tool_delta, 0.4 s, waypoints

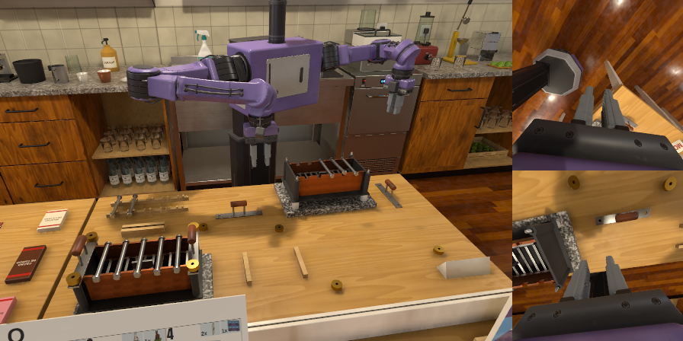R 13 481 906, 1 100 -1, -99 1 -17, 30. L 528 424 1220, 0 100 0, 59 0 -81, 18. Base. Camera 636, 0 49 87, 100 0 0

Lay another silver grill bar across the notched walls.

R490679510499499501500 L500500500500500500500
